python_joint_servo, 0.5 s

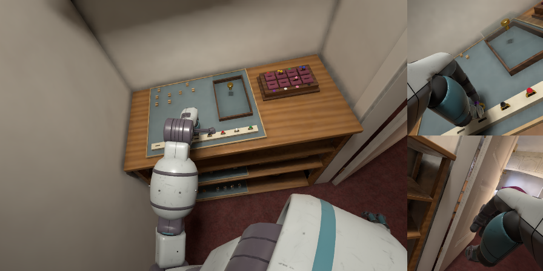R joints 1 28 -43 109 -72 -47 104, 428 -70 624, 56 13 -82, 83 -17 53, 30, tips 21 33 154, 30 83 155, 6 83 154. L joints -2 23 45 127 26 -77 16, 403 641 881, 10 6 -99, -79 -60 -12, 0, tips 21 -44 153, 24 -72 155, 9 -54 85. Torso joints 494. Base. Camera 61 249 1604, 38 40 -83, 51 -84 -18
right.servo_j([0.015, 0.480, -0.756, 1.906, -1.253, -0.816, 1.808])
right.gripper.move(0.030)
right.move_thumb(0.021, 0.033, 0.154)
right.move_index(0.030, 0.083, 0.155)
right.move_middle(0.006, 0.083, 0.154)
left.servo_j([-0.035, 0.401, 0.793, 2.216, 0.453, -1.351, 0.275])
left.gripper.move(0.000)
left.move_thumb(0.021, -0.044, 0.153)
left.move_index(0.024, -0.072, 0.155)
left.move_middle(0.009, -0.054, 0.085)
torso.move(0.494)
base.move(0.000, 0.000, 0.000)

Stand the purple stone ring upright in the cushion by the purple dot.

left.servo_j([0.187, 0.514, 0.582, 2.206, 0.338, -1.524, 0.406])
left.move_thumb(0.022, -0.051, 0.151)
left.move_index(0.025, -0.065, 0.153)
left.move_middle(0.009, -0.054, 0.080)
